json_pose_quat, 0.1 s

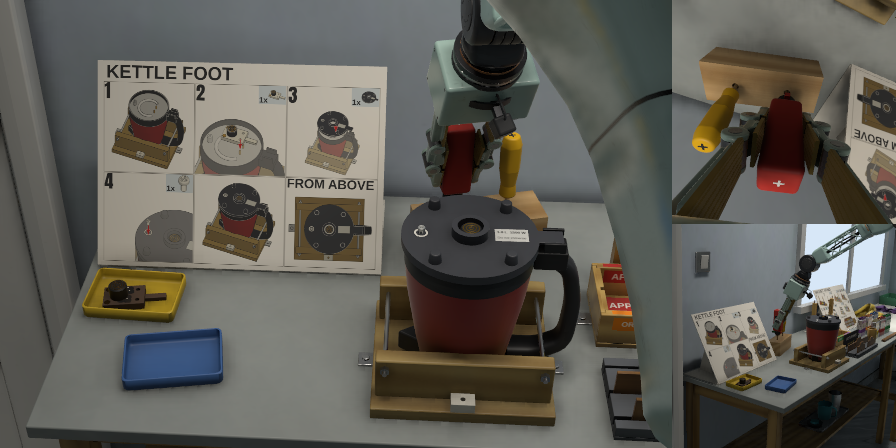R 1142 244 155, 40 11 -91, -25 97 1, 41. Camera -153 308 1007, 80 7 -59, 7 -100 -1
{"arm": {"position": [1.142, 0.244, 0.155], "rotation": [0.208, -0.121, 0.970, 0.029], "gripper": 0.041}}

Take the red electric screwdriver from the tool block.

{"arm": {"position": [1.142, 0.244, 0.173], "gripper": 0.032}}
